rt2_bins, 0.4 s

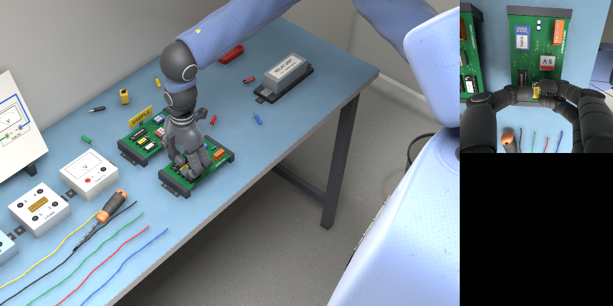R 730 -68 46, 1 -1 -100, -100 2 -1, 7, tips 0 -16 159, 15 14 160, -15 14 160. Base. Camera -119 744 1373, 44 -51 -74, -75 -66 1

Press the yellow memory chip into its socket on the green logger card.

0 128 128 126 128 128 128 255 128 128 128 128 128 128 128 128 128 128 128 128
